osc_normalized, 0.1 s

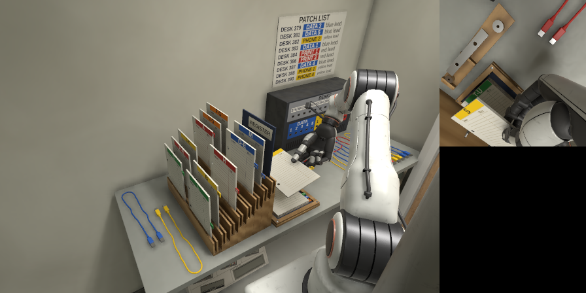R 504 -243 126, -22 96 -18, 0 -18 -98, 0, tips 21 56 177, 34 76 178, 9 77 178, -14 60 80, -31 60 72. Base. Camera -100 373 705, 76 -37 -53, -44 -90 -1

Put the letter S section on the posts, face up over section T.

[-0.008, 0.007, 0.005, 0.000, 0.000, 0.000, 1.00, 0.000, 0.000, 0.000, 0.000, 0.000, 0.000, 0.000, 0.000, 0.000, 0.000, 0.000, 0.000, 0.000, 0.000, 0.000, 0.000, 0.000, 0.000]
